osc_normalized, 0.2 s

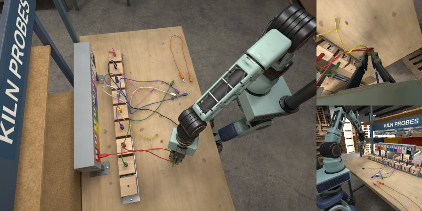R 489 285 168, 12 22 -97, -89 46 -1, 12. Base. Camera 614 405 1008, -11 -40 -91, -98 17 4

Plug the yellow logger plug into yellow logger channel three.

[-0.022, -0.291, 0.157, 0.108, -0.084, -0.345, 1.00, 0.000, 0.000, 0.000]
